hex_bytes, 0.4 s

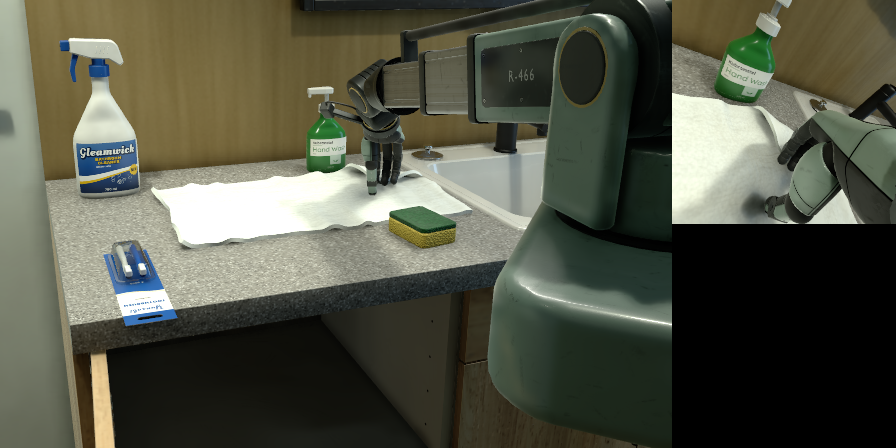R 79 401 1348, 0 100 9, 24 -9 97, 40, tips 15 18 124, 21 73 125, 4 73 125, -13 74 122. Camera 419, 1 34 94, 100 -2 0

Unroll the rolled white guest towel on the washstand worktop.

80784380282B7F57FD6FD7FA7C17FA8018348007FF8338007FF838801
